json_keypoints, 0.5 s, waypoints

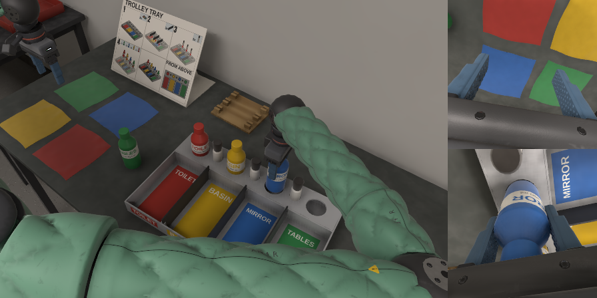R 706 -309 140, 0 0 -100, -100 -9 0, 55. L 483 362 283, 0 0 -100, -4 100 0, 80. Base. Camera 121 -577 922, 52 41 -75, 62 -79 0
{"right": {"points": [706.5, -308.9, 259.7, 743.4, -305.6, 139.6, 669.0, -312.5, 139.8]}, "left": {"points": [483.4, 362.0, 403.0, 481.4, 411.8, 282.9, 485.2, 311.8, 283.2]}, "base": [0.0, 0.0, 0.000]}

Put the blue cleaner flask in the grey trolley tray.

{"right": {"points": [707.9, -307.2, 249.7, 740.1, -304.8, 129.7, 675.5, -310.8, 129.8]}, "left": {"points": [483.3, 362.7, 402.6, 481.4, 412.4, 282.4, 485.2, 312.4, 282.7]}, "base": [-0.1, -0.1, 0.000]}
